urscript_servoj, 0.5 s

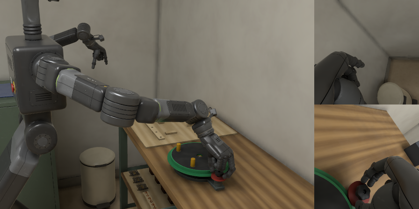R joints 76 73 -91 86 -132 72 -89, 467 -571 68, -1 0 -100, 41 -91 0, 34, tips 15 23 124, 24 71 125, 6 71 125, -10 39 64, -22 40 58. L joints 23 77 -6 123 54 -94 61, 398 435 222, 0 0 -100, -84 -54 0, 72, tips 15 12 123, 16 -106 124, 6 -44 74, -10 -40 66, -21 -39 59. Torso joints 353. Base. Camera -197 -1320 668, 45 82 -35, 88 -48 3
servoj([1.3219, 1.2724, -1.5877, 1.5002, -2.3000, 1.2518, -1.5619]) # right
rq_move(166) # right
set_thumb([0.015, 0.023, 0.124]) # right
set_index([0.024, 0.071, 0.125]) # right
set_middle([0.006, 0.071, 0.125]) # right
set_ring([-0.010, 0.039, 0.064]) # right
set_little([-0.022, 0.040, 0.058]) # right
servoj([0.3977, 1.3376, -0.1027, 2.1436, 0.9489, -1.6454, 1.0568]) # left
rq_move(63) # left
set_thumb([0.015, 0.012, 0.123]) # left
set_index([0.016, -0.106, 0.124]) # left
set_middle([0.006, -0.044, 0.074]) # left
set_ring([-0.010, -0.040, 0.066]) # left
set_little([-0.021, -0.039, 0.059]) # left
set_torso([0.353])
set_base([0.000, 0.000, 0.0000])

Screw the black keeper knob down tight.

servoj([1.2848, 1.4287, -1.5825, 1.4969, -2.0162, 0.7199, -2.4223]) # right
rq_move(205) # right
set_thumb([0.016, 0.036, 0.122]) # right
set_index([0.024, 0.064, 0.125]) # right
set_middle([0.006, 0.065, 0.124]) # right
set_ring([-0.010, 0.040, 0.065]) # right
set_little([-0.021, 0.040, 0.059]) # right
set_thumb([0.015, 0.013, 0.123]) # left
set_index([0.015, -0.106, 0.123]) # left
set_base([0.000, 0.000, 0.0002])
